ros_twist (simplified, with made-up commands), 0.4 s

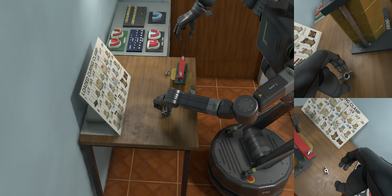R 431 -211 252, 0 1 -100, 100 0 0, 34, tips 15 22 124, 24 72 125, 6 71 125, -10 41 66, -22 39 59. L 581 71 23, 0 0 -100, -24 97 0, 32, tips 15 -24 124, 24 -70 126, 6 -70 125, -10 -41 66, -21 -39 59. Base. Camera 804 1169 1219, -9 -71 -70, -99 15 -3

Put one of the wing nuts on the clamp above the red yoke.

right_twist: {linear: {x: 0.000, y: 0.000, z: 0.000}, angular: {x: 0.00, y: 0.00, z: 0.00}}
right_gripper: {position: 0.034}
right_thumb: {thumb_x: 0.000, thumb_y: 0.000, thumb_z: 0.000}
right_index: {index_x: 0.000, index_y: 0.000, index_z: 0.000}
right_middle: {middle_x: 0.000, middle_y: 0.000, middle_z: 0.000}
right_ring: {ring_x: 0.000, ring_y: 0.000, ring_z: 0.000}
right_little: {little_x: 0.000, little_y: 0.000, little_z: 0.000}
left_twist: {linear: {x: -0.001, y: -0.001, z: -0.013}, angular: {x: 0.00, y: 0.01, z: 0.00}}
left_gripper: {position: 0.031}
left_thumb: {thumb_x: 0.000, thumb_y: -0.003, thumb_z: 0.000}
left_index: {index_x: 0.000, index_y: 0.004, index_z: 0.000}
left_middle: {middle_x: 0.000, middle_y: 0.004, middle_z: 0.000}
left_ring: {ring_x: 0.000, ring_y: 0.000, ring_z: 0.000}
left_little: {little_x: 0.000, little_y: 0.000, little_z: 0.000}
cmd_vel: {linear: {x: 0.000, y: 0.000}, angular: {z: 0.000}}
